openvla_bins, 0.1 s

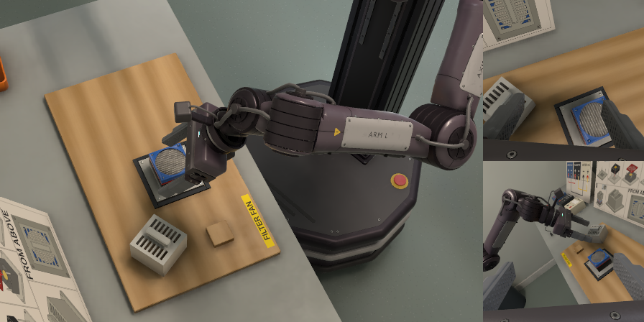R -130 -381 1307, 18 96 -20, -93 24 27, 110. L -118 7 1310, -67 38 64, 1 -86 52, 86. Base. Camera 1276, 7 -51 -86

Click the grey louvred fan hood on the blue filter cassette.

128 128 128 128 128 128 255 128 139 123 127 136 141 199 128 128 128
